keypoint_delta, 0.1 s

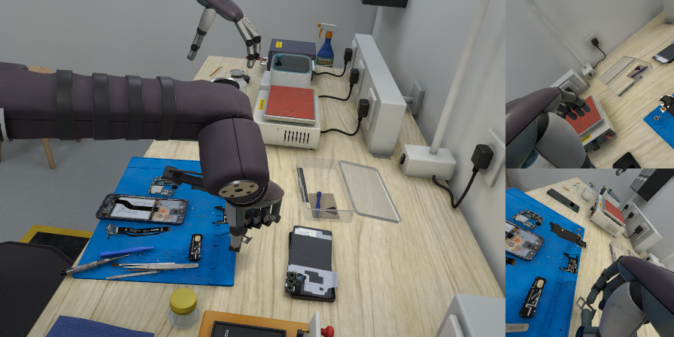R 13 475 528, 0 100 1, 30 -1 95, 1, tips 17 29 121, 17 53 123, 7 36 72, -9 34 63, -23 34 56. L -52 301 929, 0 100 0, -99 0 11, 114, tips 15 24 137, 21 -109 141, 4 -109 140, -13 -110 136, -28 -111 118. Camera 513, 4 53 84, 100 -7 0

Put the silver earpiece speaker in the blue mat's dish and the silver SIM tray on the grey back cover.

R517499498500500506504500495t500503499i501496498m500500500r500499500l500500500 L500500500500500500500500500
